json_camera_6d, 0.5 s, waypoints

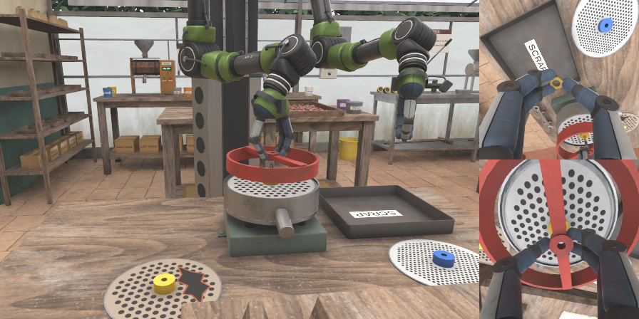R 76 -14 840, 2 96 27, 85 -16 50, 22, tips 0 -19 145, 12 19 146, -12 20 147. L 396 -62 846, 0 97 26, -35 24 -90, 7, tips 0 12 145, 12 -13 146, -12 -12 146. Base. Camera 1189, 0 -97 -26
{"right": {"position": [0.076, -0.014, 0.840], "rotation": [-0.527, -0.217, 0.821, 0.849, -0.158, 0.503], "gripper": 0.022, "thumb": [0.000, -0.019, 0.145], "index": [0.012, 0.019, 0.146], "middle": [-0.012, 0.020, 0.147]}, "left": {"position": [0.396, -0.062, 0.846], "rotation": [0.937, 0.093, -0.337, -0.349, 0.244, -0.905], "gripper": 0.007, "thumb": [0.000, 0.012, 0.145], "index": [0.012, -0.013, 0.146], "middle": [-0.012, -0.012, 0.146]}, "base": [0.000, 0.000, 0.000]}

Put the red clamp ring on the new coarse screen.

{"right": {"position": [0.076, -0.002, 0.843], "rotation": [-0.527, -0.212, 0.823, 0.849, -0.164, 0.502], "gripper": 0.007, "thumb": [0.000, 0.000, 0.137], "index": [0.012, 0.002, 0.140], "middle": [-0.012, 0.002, 0.140]}, "left": {"position": [0.396, -0.062, 0.845], "rotation": [0.931, 0.099, -0.350, -0.364, 0.242, -0.899], "gripper": 0.000, "thumb": [0.000, 0.005, 0.142], "index": [0.012, -0.006, 0.143], "middle": [-0.012, -0.007, 0.144]}, "base": [-0.001, 0.000, 0.000]}
